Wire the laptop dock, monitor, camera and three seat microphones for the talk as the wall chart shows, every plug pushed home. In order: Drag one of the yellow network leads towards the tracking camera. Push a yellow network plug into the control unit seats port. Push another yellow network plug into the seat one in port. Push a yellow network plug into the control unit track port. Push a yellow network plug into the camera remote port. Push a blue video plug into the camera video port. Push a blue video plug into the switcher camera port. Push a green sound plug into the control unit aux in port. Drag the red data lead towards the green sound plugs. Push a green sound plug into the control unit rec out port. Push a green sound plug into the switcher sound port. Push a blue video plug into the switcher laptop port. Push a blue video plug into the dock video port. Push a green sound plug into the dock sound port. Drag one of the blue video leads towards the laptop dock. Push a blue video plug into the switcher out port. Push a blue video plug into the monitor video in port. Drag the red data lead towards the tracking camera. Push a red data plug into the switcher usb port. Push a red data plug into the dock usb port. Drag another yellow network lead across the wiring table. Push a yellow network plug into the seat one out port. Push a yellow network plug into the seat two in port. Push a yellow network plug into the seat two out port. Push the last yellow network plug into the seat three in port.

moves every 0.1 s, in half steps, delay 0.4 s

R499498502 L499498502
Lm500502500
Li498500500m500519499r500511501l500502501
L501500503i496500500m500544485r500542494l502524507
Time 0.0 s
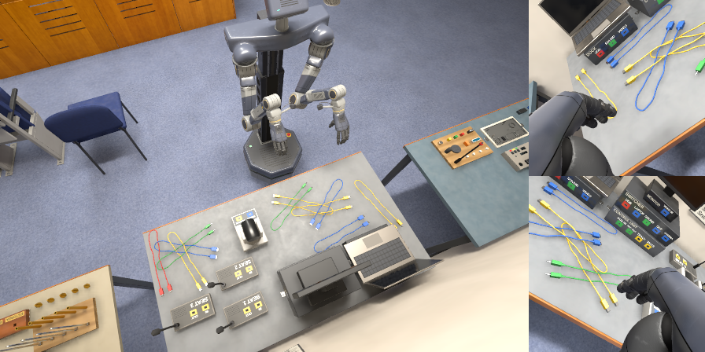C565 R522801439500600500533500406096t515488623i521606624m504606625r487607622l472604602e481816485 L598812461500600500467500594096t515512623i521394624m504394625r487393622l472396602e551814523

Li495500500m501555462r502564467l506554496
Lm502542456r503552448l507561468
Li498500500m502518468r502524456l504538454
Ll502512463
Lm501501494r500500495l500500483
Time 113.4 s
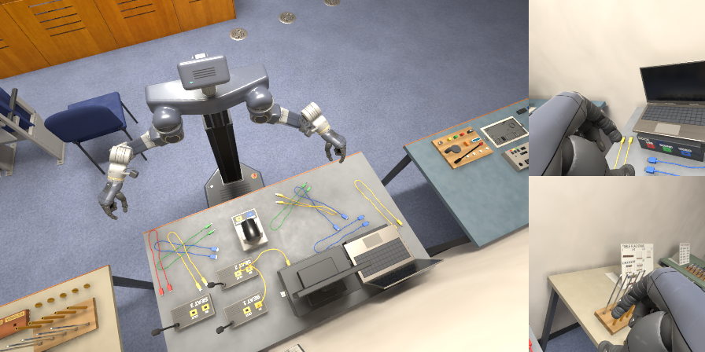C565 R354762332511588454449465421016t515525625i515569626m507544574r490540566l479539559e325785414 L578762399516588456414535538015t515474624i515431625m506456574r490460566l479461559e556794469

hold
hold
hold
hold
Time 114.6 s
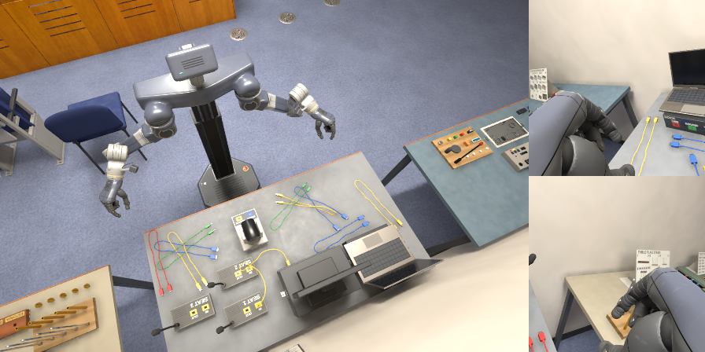C565 R355762334516588456457465417016t515525625i515569626m507544574r490540566l479539559e319785414 L572762424521588458411535529015t515474624i515431625m506456574r490460566l479461559e543794492

L462568461502536510500
L458586455502540510500
L457592452502540512500e442562493
L455596451504538510500e442554493
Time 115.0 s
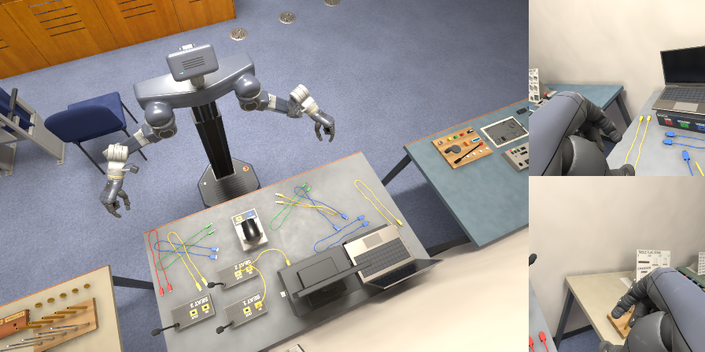C565 R356762334516588456457466416016t515525625i515569626m507544574r490540566l479539559e319785414 L570764421516589457412532534015t515474624i515431625m506456574r490460566l479461559e542795491

L454596453505538509500e446548490
L453596450505538509500e449540488
L455596451505538509500e456532486
L457598452506538507500e465524486
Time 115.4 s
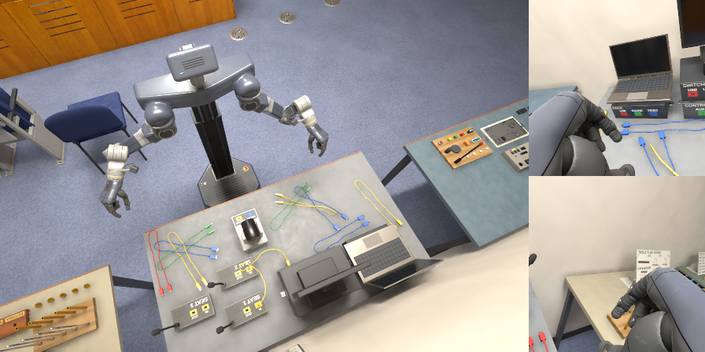C565 R356763334515588456457466416016t515525625i515569626m507544574r490540566l479539559e319785414 L560784410494590458425524561015t515474624i515431625m506456574r490460566l479461559e528811489

L458598450508538508500
L458598450508540508500
L457598452508542508500
L461600454508542506500
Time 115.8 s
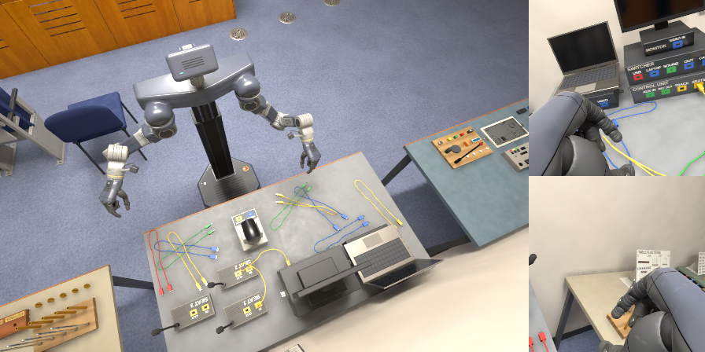C565 R356762334516588456457466416016t515525625i515569626m507544574r490540566l479539559e319785414 L550803400479591465442517579015t515474624i515431625m506456574r490460566l479461559e520817487

L463602454509544504500
L467600458509544504500e533480466
L473594465510542502500
L486576481506530500500
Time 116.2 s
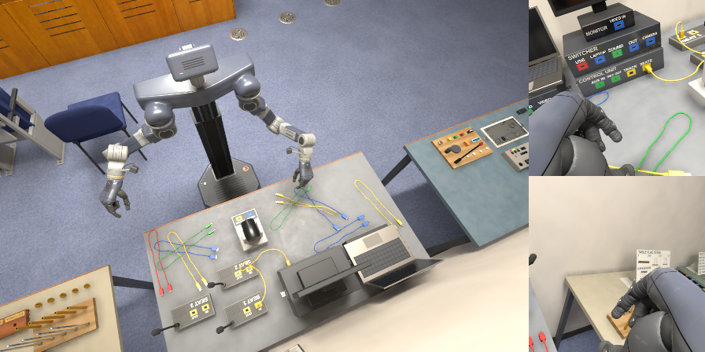C565 R356763334516588456457466416016t515525625i515569626m507544574r490540566l479539559e319785414 L539827388463591481472508596015t515474624i515431625m506456574r490460566l479461559e518820481

L492554492502516501500
L498526499500506500500
hold
L501498503
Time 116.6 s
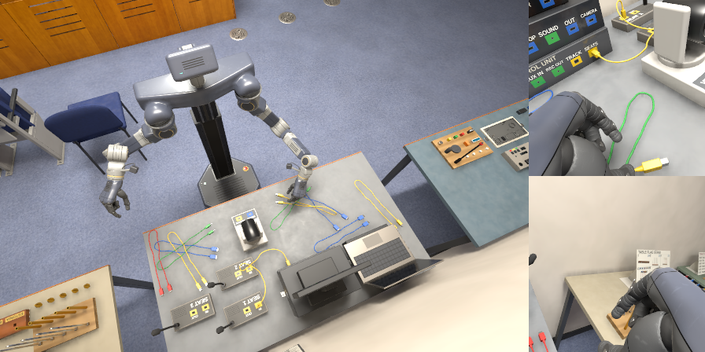C565 R356763334516588456457466416016t515525625i515569626m507544574r490540566l479539559e319785414 L533847381458591500500501600015t515474624i515431625m506456574r490460566l479461559e523816475

hold
L499502502
L490522504t501494499i501506499m500500499
L479540504498500499500t501499500i500502500m500500501
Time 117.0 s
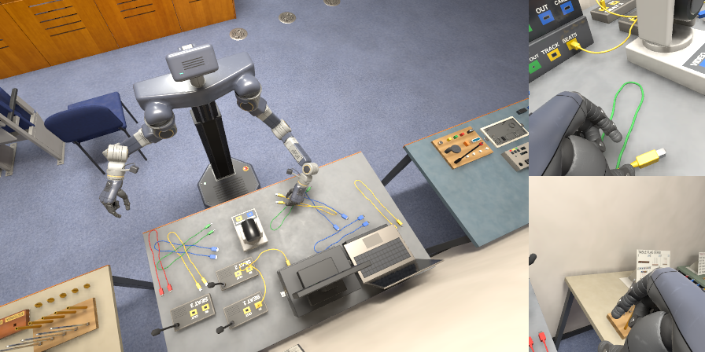C565 R356763334516588456457466416016t515525625i515569626m507544574r490540566l479539559e319785414 L532854380458591504508499600015t515474624i515431625m506456574r490460566l479461559e524816472

L476544505t501492498i501508498m500500499r500500499
L481536505t500502500i499499500m500500501r500500501
L485528505
L488522504t499504501r500500501
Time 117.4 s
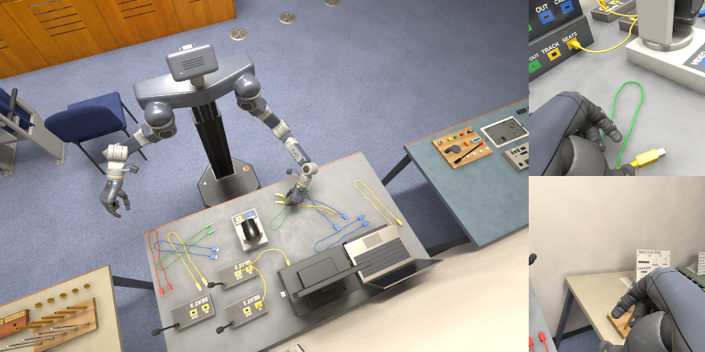C565 R356763334516588456457466416016t515525625i515569626m507544574r490540566l479539559e319785414 L531856380458591504508500600014t515473624i515432625m506456574r490460566l479461559e523816472

L495512502t500502501
L497504501
hold
hold
